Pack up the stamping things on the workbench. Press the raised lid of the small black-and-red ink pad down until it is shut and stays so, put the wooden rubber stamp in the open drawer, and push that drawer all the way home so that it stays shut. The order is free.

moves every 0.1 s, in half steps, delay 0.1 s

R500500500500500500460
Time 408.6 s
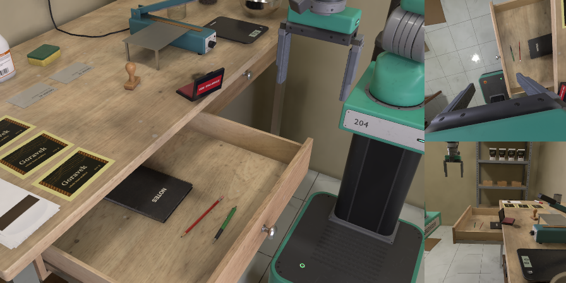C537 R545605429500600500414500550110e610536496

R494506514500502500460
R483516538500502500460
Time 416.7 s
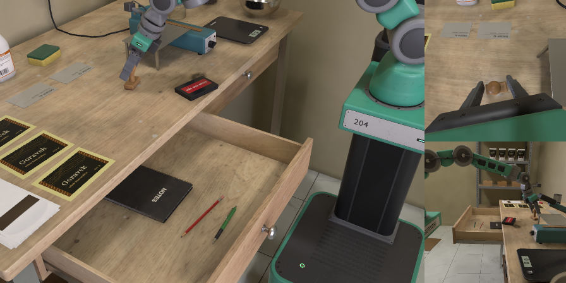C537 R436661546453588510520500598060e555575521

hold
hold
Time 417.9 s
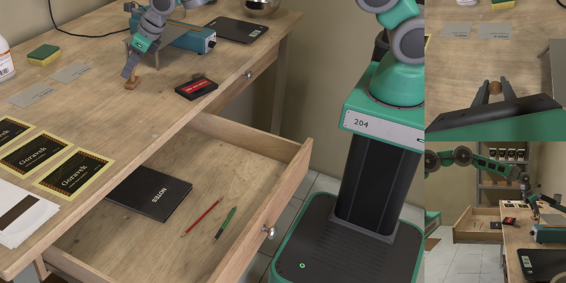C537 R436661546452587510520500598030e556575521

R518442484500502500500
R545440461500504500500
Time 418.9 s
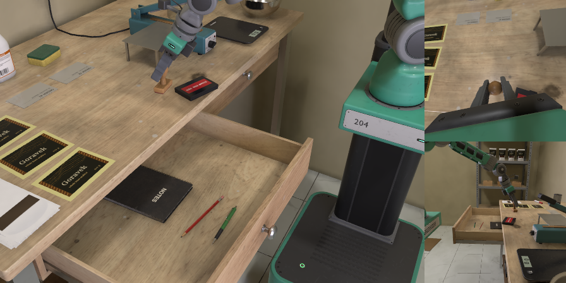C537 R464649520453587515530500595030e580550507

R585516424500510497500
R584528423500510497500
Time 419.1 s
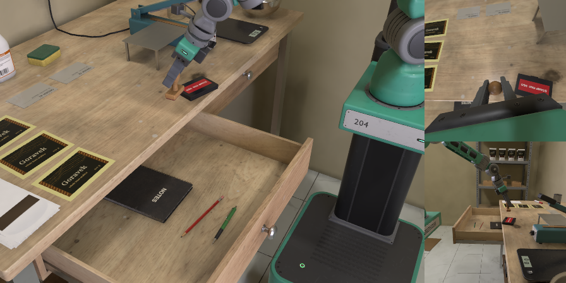C537 R472650513453587516533500594030e586547504

R581546428499510499500
R575562433500510500500
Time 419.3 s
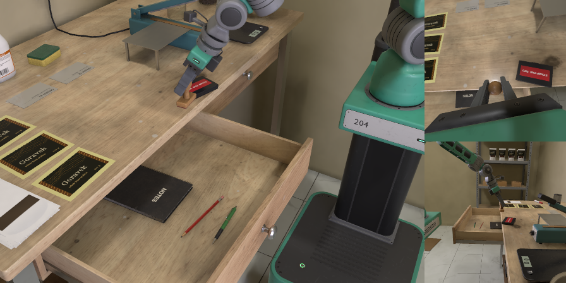C537 R480652505455587518537500593030e590545502

R564576443500510500500
R554588450500510497500
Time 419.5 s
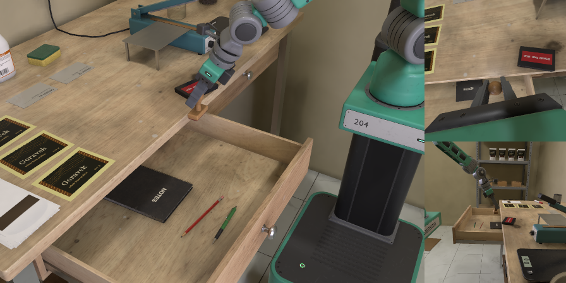C537 R488658499455587519540500592030e593545499

R547598456499510499500
R540600463500508500500
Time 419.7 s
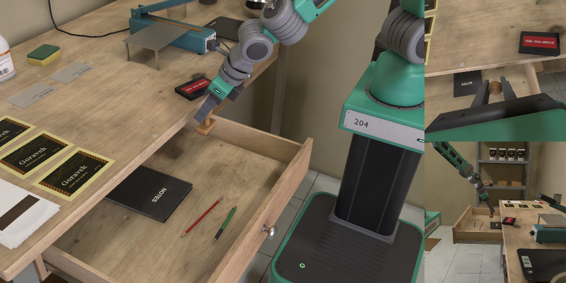C537 R493666493456587521543500590030e591547496

R534600472500508500500
R525600480500508500500
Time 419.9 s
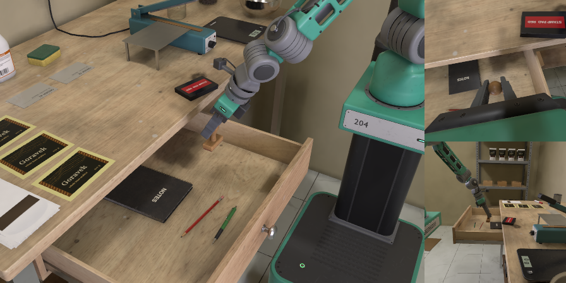C537 R497676490457587523546500589030e588550493

R515592489500508500500
R506574495
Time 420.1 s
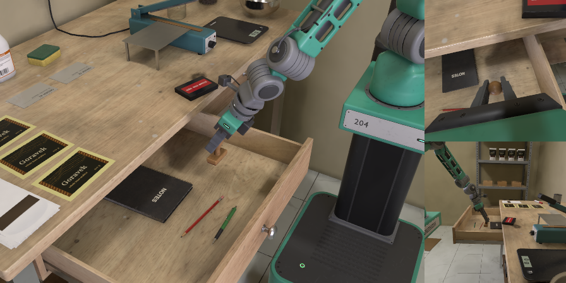C537 R501688487458587524549499587030e582558487

R501554499497502500500
R500538500
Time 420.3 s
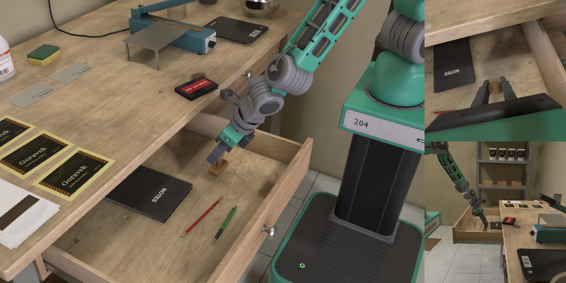C537 R501694487458587525550499586030e580560486

R500524500
R503512500500500500500
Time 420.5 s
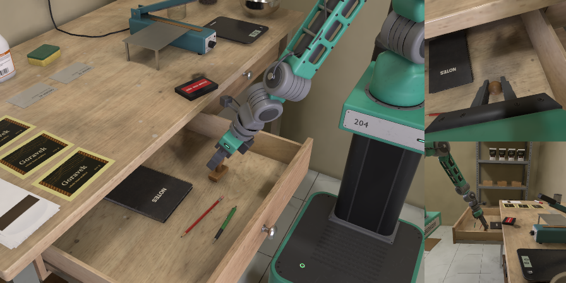C537 R501698487458588524551500586030e578562486

hold
hold
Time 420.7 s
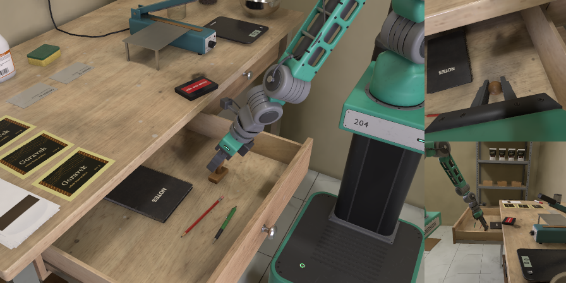C537 R501699487458587525551500586030e578563485

R500500500
hold
hold
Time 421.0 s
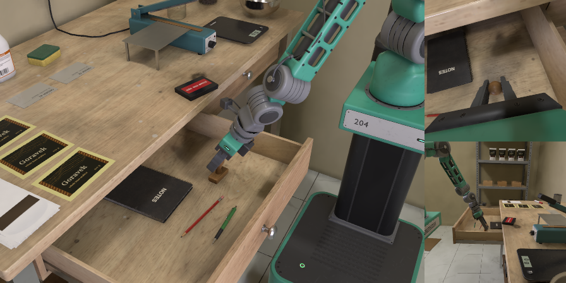C537 R501699487458588524551500586030e578563485

hold
R500500500500500500530
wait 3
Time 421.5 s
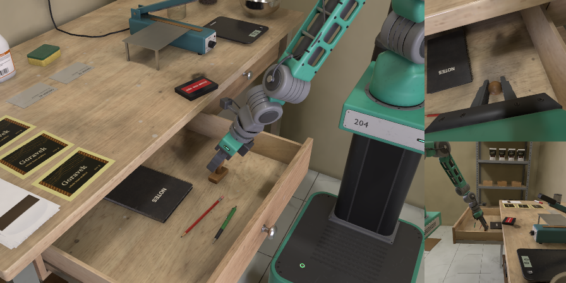C537 R501699487458588524551500586030e578563485

hold
hold
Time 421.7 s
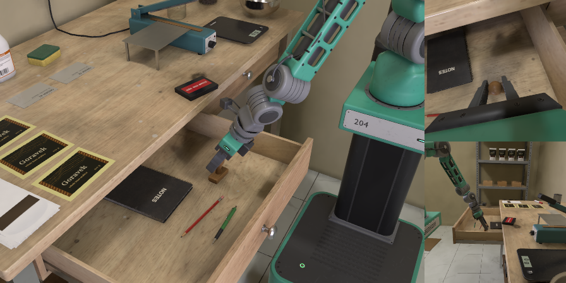C537 R501699487458588524551500586040e578563485

hold
hold
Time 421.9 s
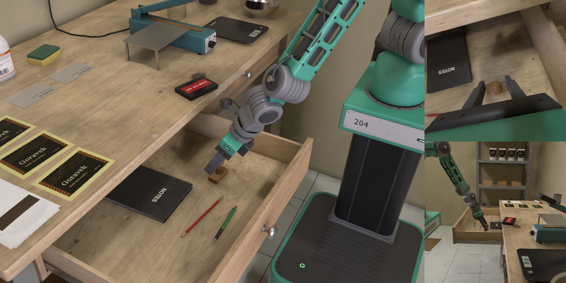C537 R501699487458588524551500586058e578563485

R500498500
R510482493
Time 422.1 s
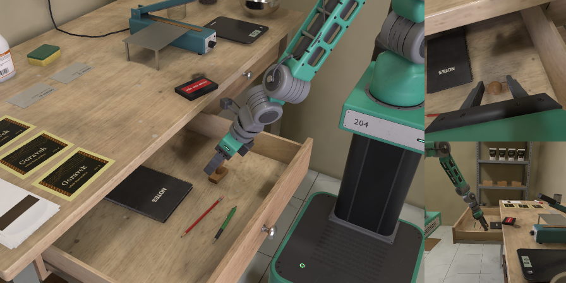C537 R501699487458588524551500586060e578563485

R523458487
R535428473501500501500
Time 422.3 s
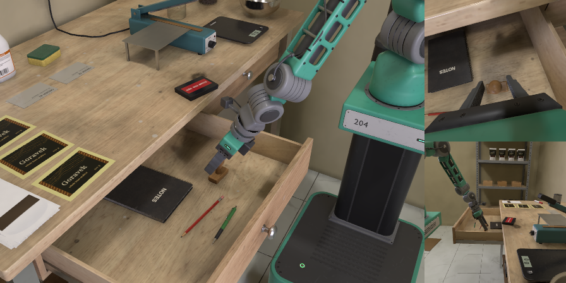C537 R502697486458588524551500586060e578562485

R544410462
R545404445504502504500
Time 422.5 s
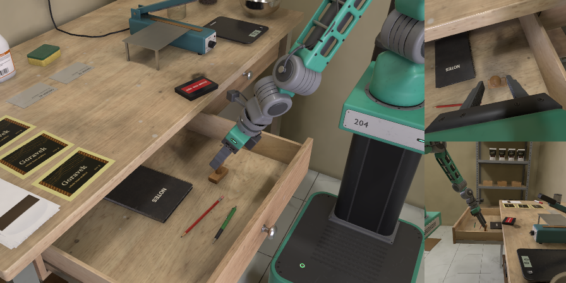C537 R506689483458587525551500586060e583557486

R545410431505502506500
R546430417504500507500
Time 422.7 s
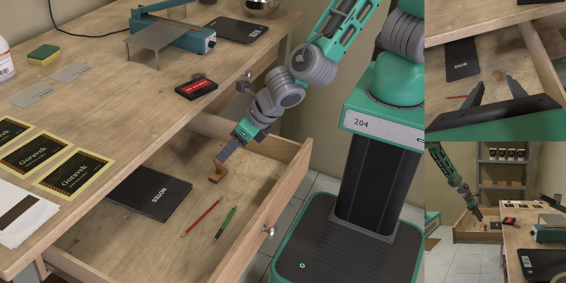C537 R510680478456586526551500586060e591552486

R548446404504500507500
R553468396505500506500
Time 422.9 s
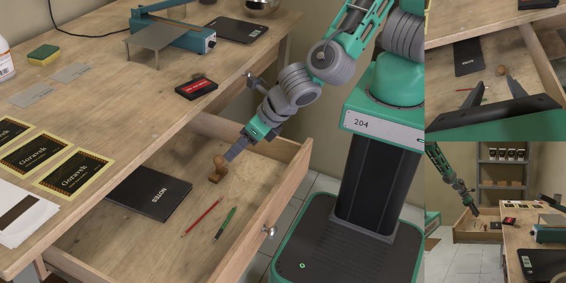C537 R514673469454585526551501586060e596549485

R557484390507500507500
R557496390505500509500
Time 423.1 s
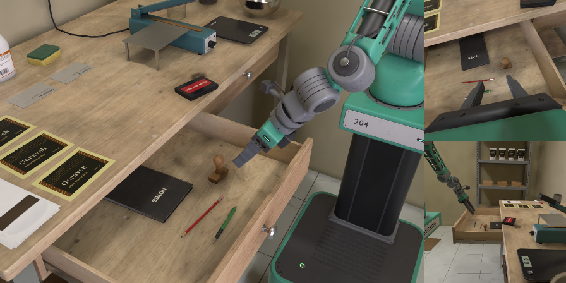C537 R521670456451582529551500586060e601550479

R556500393504500507500
R556500393504500507500
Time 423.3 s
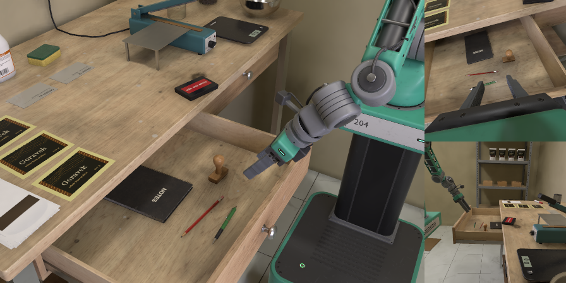C537 R525670448449581530551500586060e602551476

R556500393504500507500
R553516396505500509500
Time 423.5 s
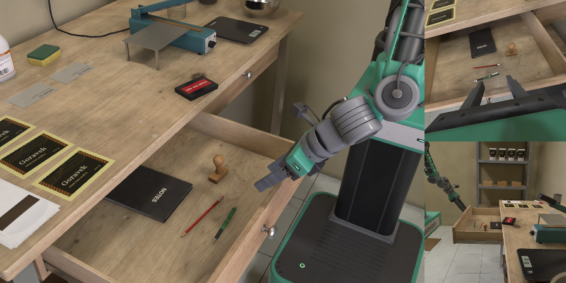C537 R531670438447579531551500586060e604554469

R548536404505500509500
R534570431504500507500
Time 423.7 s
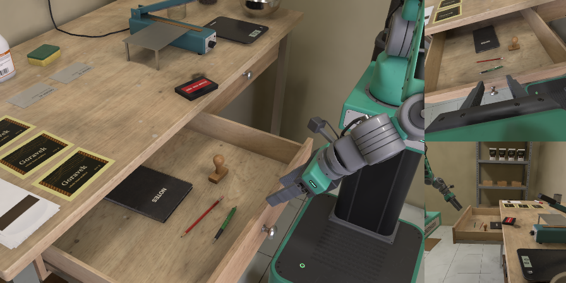C537 R536672428445577533551500586060e606558462

R516598464504500507500
R496614496504500507500
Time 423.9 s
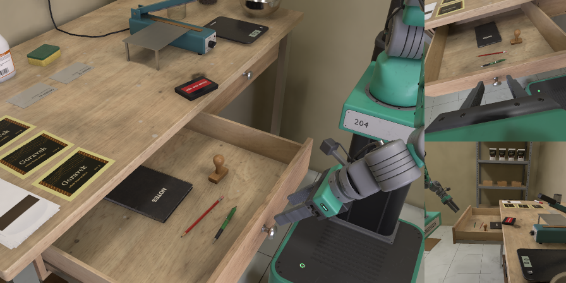C537 R539679421443575534551500586060e608565454

R481610509504498507500
R467578520503498506500
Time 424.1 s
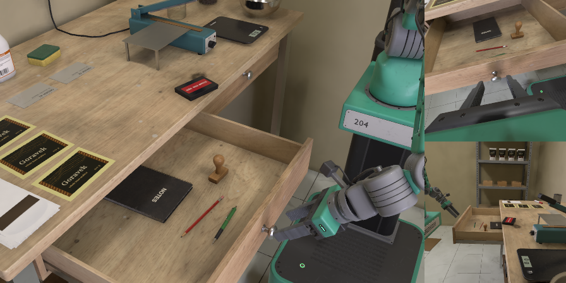C537 R539690421442573536552499586060e607574448

R458544525501498504500
R465516518
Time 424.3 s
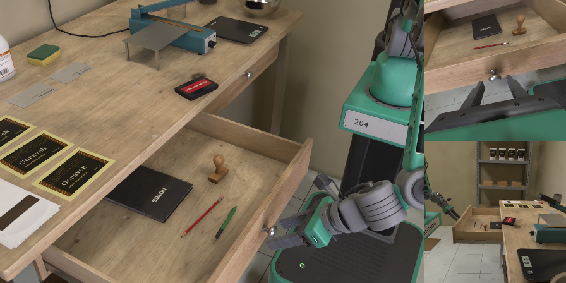C537 R535697423440571537551499586060e605580445

hold
R497500503
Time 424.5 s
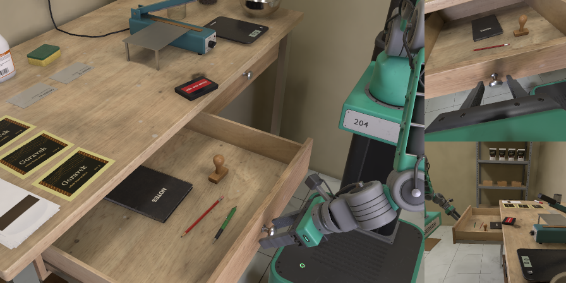C537 R532698425440571536551500586060e603582445

hold
hold
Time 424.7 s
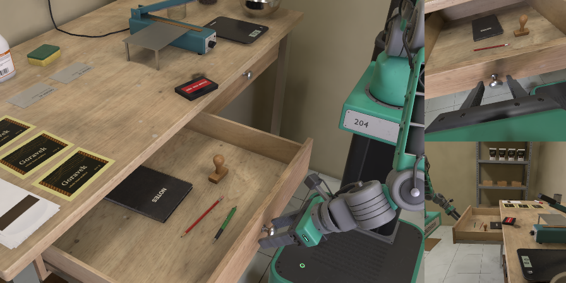C537 R532698425439571536551500586060e603582445

R493500504
R487500507
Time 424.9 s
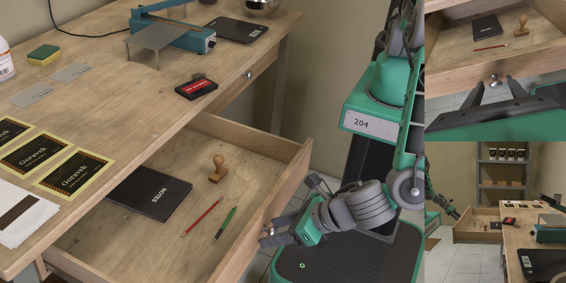C537 R532698425439571536551500586060e603581445

R483500511
R481500512501500501500
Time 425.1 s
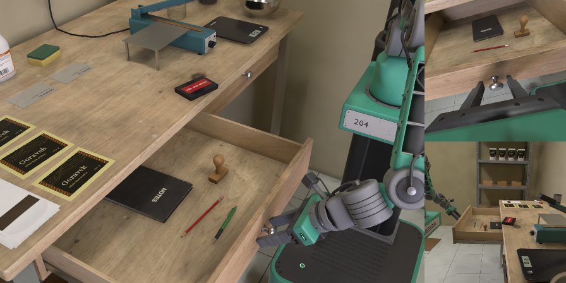C537 R531698425439571536550500586059e602581446

R464500523501502504500
R441500536504502507500
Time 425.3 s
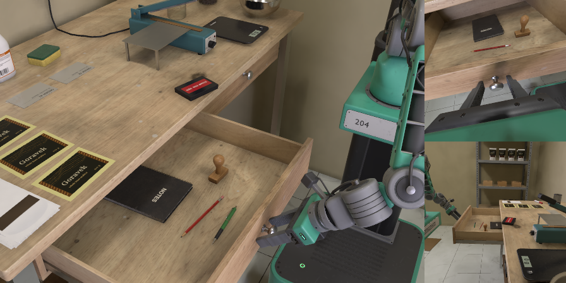C537 R531698426439571536550500586059e602581446

R409500555504502510500
R389500565507502513500
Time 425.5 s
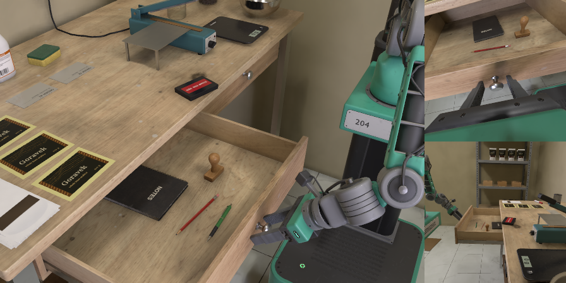C537 R526698428438570536550500586059e600582446

R381502572507502513500
R383502571507502513500
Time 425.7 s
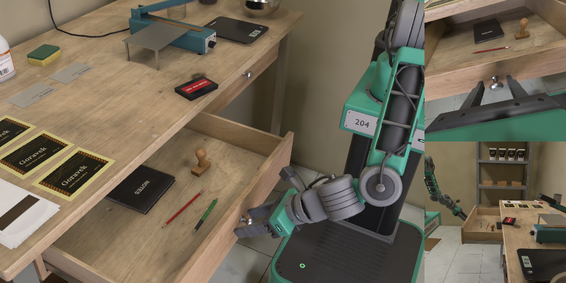C537 R516698434436567538550500586059e596583447

R387502569507502513500
R388502568508502514500
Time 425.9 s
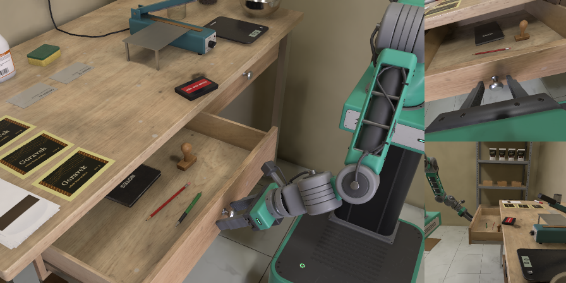C537 R506698440434564539550500586059e590585449

R387500569508502514500
R388500568507502513500
